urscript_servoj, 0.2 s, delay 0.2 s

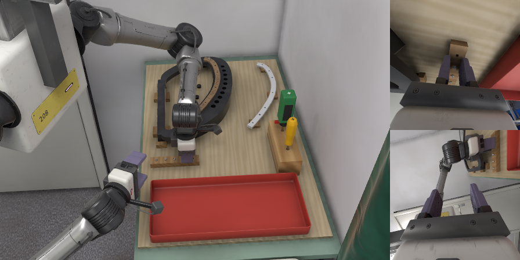R joints 15 44 -34 133 99 -43 43, 344 -69 243, 5 99 -14, -1 -14 -99, 60. L joints 53 46 -85 119 57 -84 96, 381 177 46, 0 0 -100, 37 -93 0, 22. Torso joints 359. Base. Camera 738 -718 1084, -25 68 -69, 95 33 -2
servoj([0.2585, 0.7681, -0.5893, 2.3183, 1.7355, -0.7463, 0.7477]) # right
rq_move(93) # right
servoj([0.9292, 0.7973, -1.4817, 2.0846, 1.0022, -1.4642, 1.6765]) # left
rq_move(196) # left
set_torso([0.359])
set_base([0.000, 0.000, 0.0000])

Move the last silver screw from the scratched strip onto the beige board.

servoj([0.2593, 0.7669, -0.5901, 2.3177, 1.7345, -0.7462, 0.7483]) # right
servoj([0.9628, 0.8166, -1.4529, 2.1340, 1.0498, -1.5095, 1.6872]) # left
set_base([0.000, 0.000, 0.0002])
